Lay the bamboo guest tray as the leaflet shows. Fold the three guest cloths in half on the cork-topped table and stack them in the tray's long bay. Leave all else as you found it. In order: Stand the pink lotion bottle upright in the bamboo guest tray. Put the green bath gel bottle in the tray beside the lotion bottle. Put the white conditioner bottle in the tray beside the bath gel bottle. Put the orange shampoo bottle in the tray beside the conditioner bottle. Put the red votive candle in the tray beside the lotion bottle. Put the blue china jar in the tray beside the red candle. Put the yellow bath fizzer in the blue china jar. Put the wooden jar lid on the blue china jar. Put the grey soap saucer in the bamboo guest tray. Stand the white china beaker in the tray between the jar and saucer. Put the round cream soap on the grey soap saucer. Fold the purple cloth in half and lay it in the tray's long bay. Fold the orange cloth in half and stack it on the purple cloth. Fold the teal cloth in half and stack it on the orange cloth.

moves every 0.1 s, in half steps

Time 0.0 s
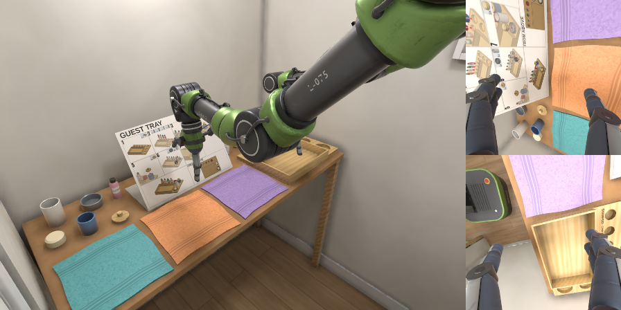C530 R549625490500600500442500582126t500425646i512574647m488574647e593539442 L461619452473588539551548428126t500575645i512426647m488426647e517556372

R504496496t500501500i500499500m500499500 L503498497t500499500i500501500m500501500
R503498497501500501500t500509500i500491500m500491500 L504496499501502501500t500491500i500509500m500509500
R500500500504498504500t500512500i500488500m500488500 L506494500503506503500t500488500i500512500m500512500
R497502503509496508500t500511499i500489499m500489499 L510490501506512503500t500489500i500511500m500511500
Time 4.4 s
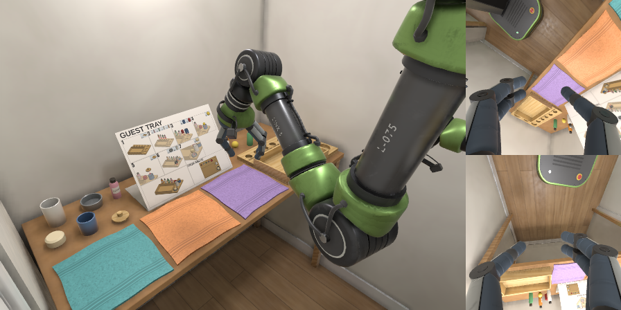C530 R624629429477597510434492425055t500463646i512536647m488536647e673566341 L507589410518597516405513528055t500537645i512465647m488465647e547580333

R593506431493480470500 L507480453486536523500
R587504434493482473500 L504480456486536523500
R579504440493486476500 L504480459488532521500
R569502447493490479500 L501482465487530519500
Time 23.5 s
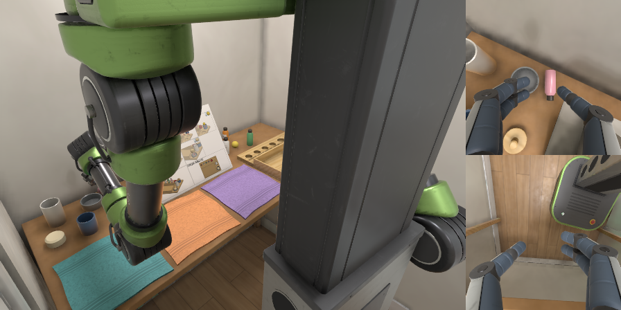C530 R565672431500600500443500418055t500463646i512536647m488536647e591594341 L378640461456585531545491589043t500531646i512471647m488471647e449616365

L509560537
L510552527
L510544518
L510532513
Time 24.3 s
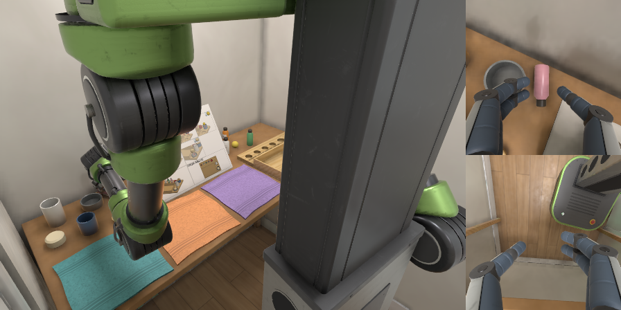C530 R565672431500600500443500418055t500463646i512536647m488536647e591594341 L380652468456584531546491589043t500531646i512471647m488471647e449616367

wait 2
L501500499t500497500i500502500m500502500
L503504500t500491498i500506499m500506499
L503510500t500496499i500503499m500503499
L504512501t500501500i500501500m500501500
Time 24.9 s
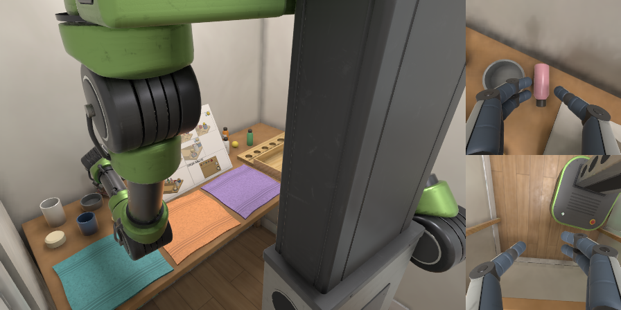C530 R565672431500600500443500418055t500463646i512536647m488536647e591594341 L380653468456584531546491589033t500525644i512474646m488474646e449616367

L503514503i500498501m500498501
L503512503
L501514501
L503512500
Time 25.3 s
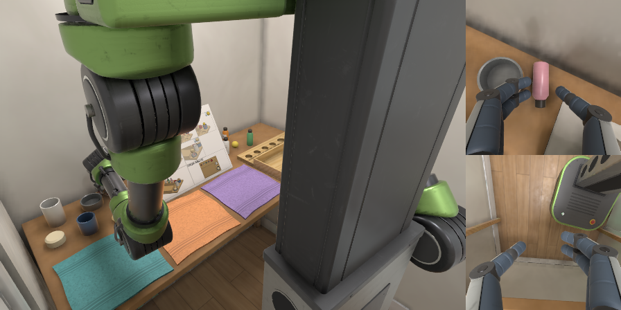C530 R565672431500600500443500418055t500463646i512536647m488536647e591594341 L380656469456584531546491589038t500528645i512473647m488473647e449616367

L503514500
L503514500
L501514499
L501514499
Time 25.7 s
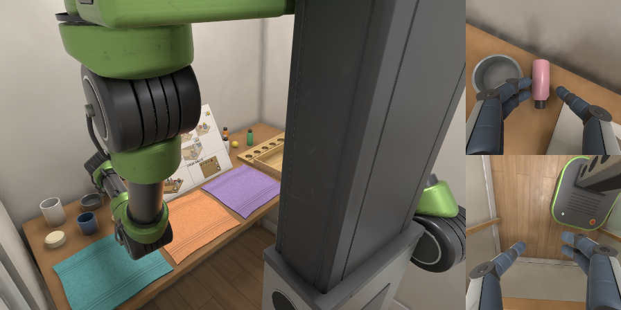C530 R565672431500600500443500418055t500463646i512536647m488536647e591594341 L380658469456584531545491589038t500528645i512473647m488473647e449616367

L501514499
L501514499
L501514499
L501514499
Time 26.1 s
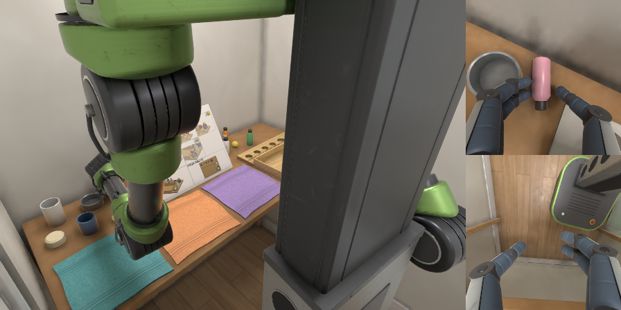C530 R565672431500600500443500418055t500463646i512536647m488536647e591594341 L380661469456584531546491589038t500528645i512473647m488473647e449616367

L501512499
L501512499i500499500
hold
Li500497500
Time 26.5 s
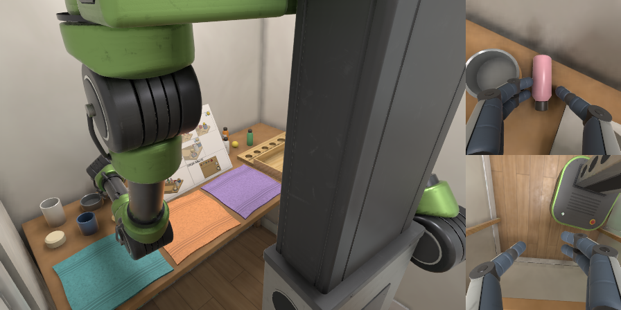C530 R565672431500600500442500418055t500463646i512536647m488536647e591594341 L381662469456584531546491589037t500528645i512476646m488473647e449616368

L499498499i500496501
L500498497i500495501
Li500494501
hold
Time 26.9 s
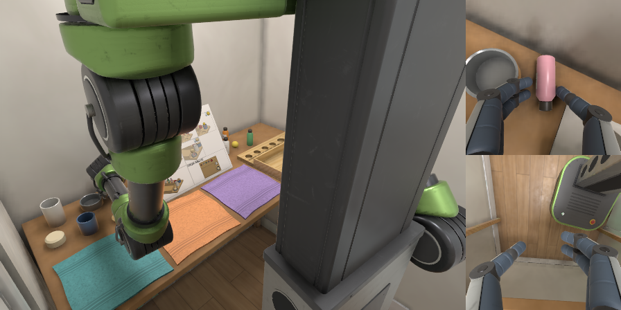C530 R565672431500600500442500418055t500463646i512536647m488536647e591594341 L381662469456584531546491589038t500528645i512474646m488473647e449616367

Li500495501
hold
hold
hold
L501500501
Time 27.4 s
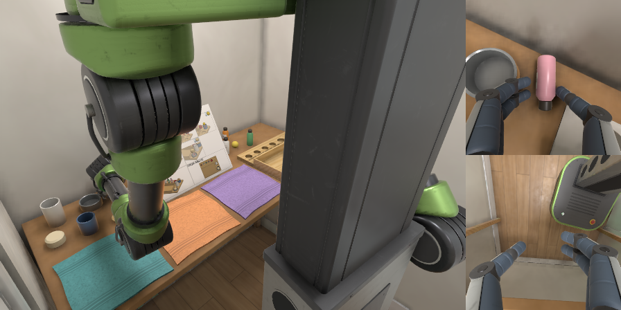C530 R565672431500600500443500418055t500463646i512536647m488536647e591594341 L381662469456584531546491589039t500528645i512472647m488473647e449616367

L503502503
L503502503
L503502503i500498500
L501502501i500499500
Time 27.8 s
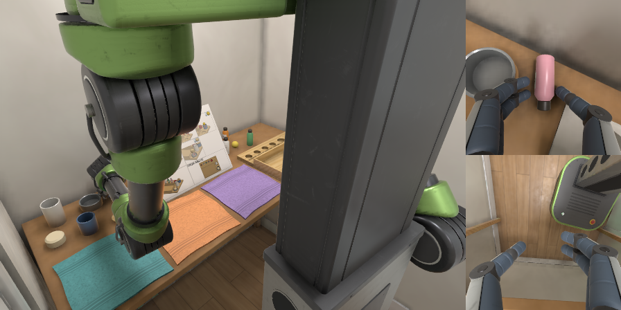C530 R565672431500600500443500418055t500463646i512536647m488536647e591594341 L381662469456584531546492589040t500528645i512470647m488473647e449616368

Li500501500
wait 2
Lt500496500i500505500m500506500
Li500506500
Lt500496501i500506500
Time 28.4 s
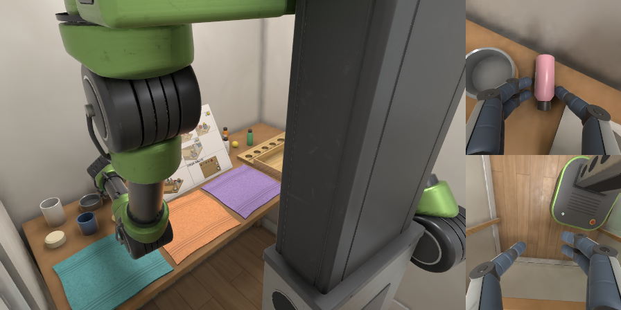C530 R565672431500600500443500418055t500463646i512536647m488536647e591594341 L381662469456584531545492589034t500526645i512475647m488475647e449616368

Lt500496501i500506500m500506500
Lt500501500i500506500m500506500
Li500506500m500506500
Lt500497499i500501499m500502499
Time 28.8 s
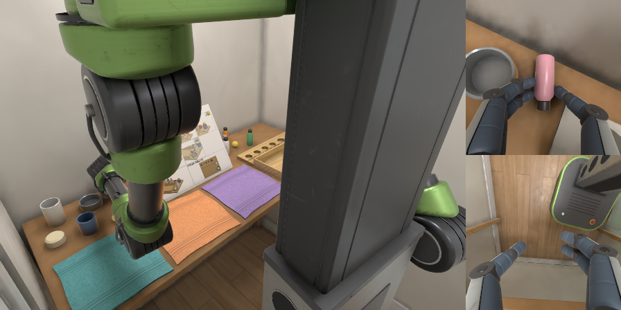C530 R565672431500600500443500418055t500463646i512536647m488536647e591594341 L381662469456584531545491589029t500526646i512480647m488479647e449616368

Lt500490497i500503498m500504498
Lt500485496i500506498m500507498
Lt500484495i500510497m500510497
Lt500488496i500509497
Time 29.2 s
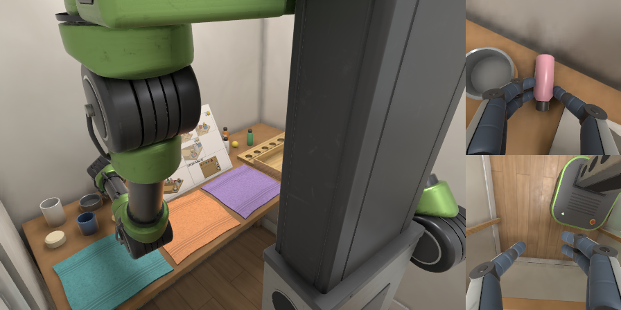C530 R565672431500600500442500418055t500463646i512536647m488536647e591594341 L381663470456584531546491589025t500522645i512480647m488479647e449616368

Lt500490497m500510497
Lt500492498i500508498m500509498
hold
hold
L501490499m500508497
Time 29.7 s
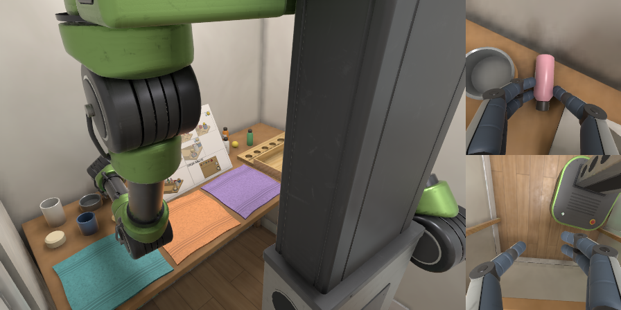C530 R565672431500600500443500418055t500463646i512536647m488536647e591594341 L381663470456584531546491589025t500522645i512480647m488479647e449616368

L500480497
L500468497
L500458494
L500448492
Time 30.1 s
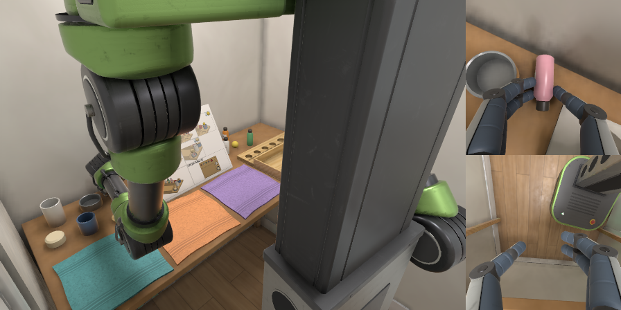C530 R565672431500600500442500418055t500463646i512536647m488536647e591594341 L381659469456584531546491589025t500522645i512480647m488479646e449616368

L500442489
L497436480
L497434475t500489497i500508497m500509498
L497450477t500488496i500509497m500510497
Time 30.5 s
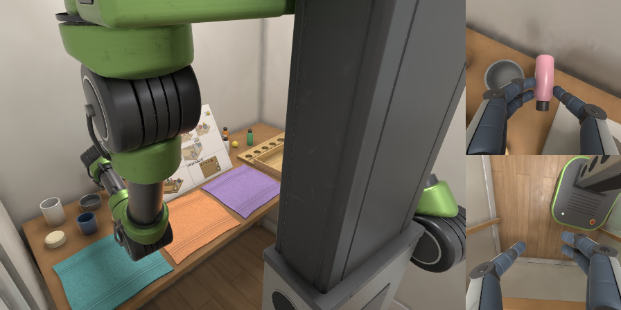C530 R565672431500600500443500418055t500463646i512536647m488536647e591594341 L380649467456584531546491589025t500522645i512480647m488479647e449616367

Lt500487496i500510497m500511497
hold
hold
hold
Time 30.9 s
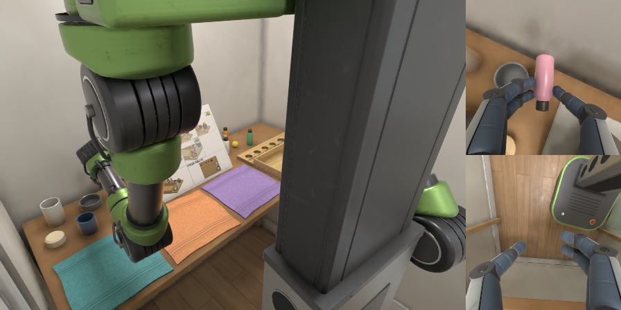C530 R565672431500600500443500418055t500463646i512536647m488536647e591594341 L380646465456584531546491589025t500522645i512480647m488479647e449616366

L500472480
L501446459
L503428436499500499500
L507422423
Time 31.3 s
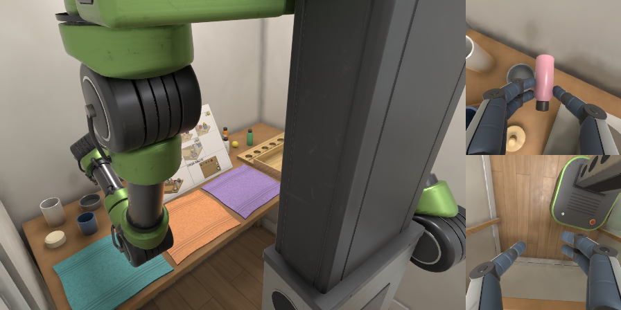C530 R565672431500600500443500418055t500463646i512536647m488536647e591594341 L380638459456585531546491589025t500522645i512480647m488479647e450617364

L513424415500500500500
L517428413501500504500
L517434422502504516500
L514438433499508527500
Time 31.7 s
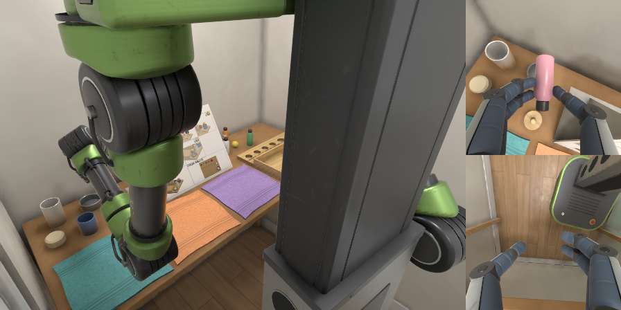C530 R565672431500600500442500418055t500463646i512536647m488536647e591594341 L382626446453582532547492588025t500522645i512480647m488479647e453619357

L509446448496510535500
L504452459494512541500
L498458470492514543500
L495462476491516541500
